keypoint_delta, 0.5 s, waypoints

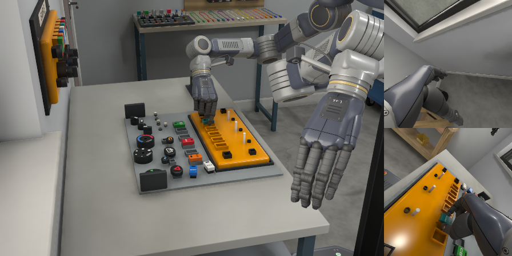R 47 619 1307, -4 100 -4, 21 -3 -98, 6, tips 15 34 124, 15 64 125, 6 45 63, -10 43 56, -22 41 51. L 191 390 599, 0 100 0, 58 0 82, 96, tips 15 12 123, 21 -106 124, 4 -106 125, -13 -107 122, -28 -104 102. Base. Camera 673, 0 45 90, 100 1 0

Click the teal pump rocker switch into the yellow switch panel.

R500496500500499505501499496t501498500i501502500m500500500r500499500l500500500 L500500500 B500500500
